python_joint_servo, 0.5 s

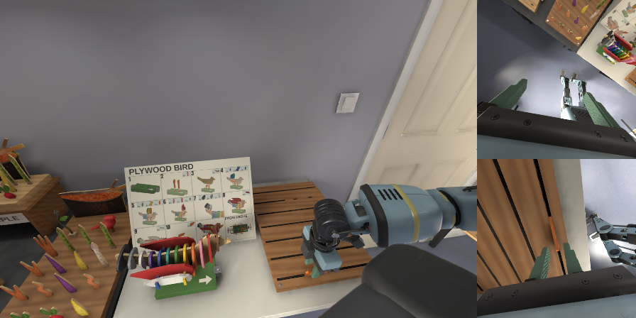R joints 85 82 -98 129 -112 69 -19, 304 -375 39, 0 0 -100, -94 34 -1, 28. L joints 7 132 38 111 137 -94 41, 344 304 460, 0 0 -100, 0 -100 0, 110. Torso joints 478. Base. Head -28 32. Camera 142 -43 600, 74 -40 -53, -48 -88 0
right.servo_j([1.486, 1.432, -1.717, 2.249, -1.961, 1.210, -0.335])
right.gripper.move(0.028)
left.servo_j([0.120, 2.301, 0.667, 1.936, 2.386, -1.633, 0.712])
left.gripper.move(0.110)
torso.move(0.478)
base.move(0.000, 0.000, 0.000)
head.move(-0.497, 0.561)

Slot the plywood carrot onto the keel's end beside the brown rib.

right.servo_j([1.460, 1.415, -1.728, 2.219, -1.975, 1.180, -0.338])
